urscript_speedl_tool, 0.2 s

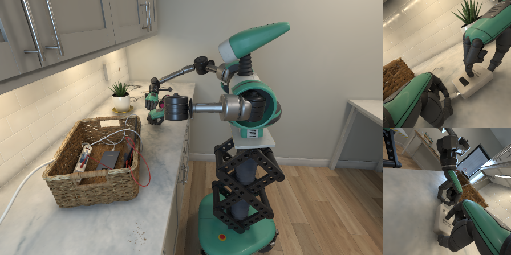R -236 553 1222, -13 93 -34, 10 -33 -94, 25, tips 15 19 124, 15 74 126, 6 44 74, -10 40 66, -22 39 60. L -218 573 1114, -27 95 16, 96 26 8, 0, tips 17 -37 106, 19 -51 108, 7 -45 63, -10 -43 56, -22 -42 51. Base. Camera 1494, 0 47 88, 100 -1 0

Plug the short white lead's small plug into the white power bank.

speedl(in_tool([0.000, 0.000, 0.000, 0.00, 0.00, 0.00]), a=5) # right
rq_move(195) # right
set_thumb([0.000, 0.000, 0.000]) # right
set_index([0.000, 0.000, 0.000]) # right
set_middle([0.000, 0.000, 0.000]) # right
set_ring([0.000, 0.000, 0.000]) # right
set_little([0.000, 0.000, 0.000]) # right
speedl(in_tool([0.005, 0.001, 0.004, 0.00, 0.00, 0.00]), a=5) # left
rq_move(254) # left
set_thumb([0.000, 0.000, 0.000]) # left
set_index([0.000, 0.000, 0.000]) # left
set_middle([0.000, 0.000, 0.000]) # left
set_ring([0.000, 0.000, 0.000]) # left
set_little([0.000, 0.000, 0.000]) # left
set_base([0.000, 0.000, 0.00])
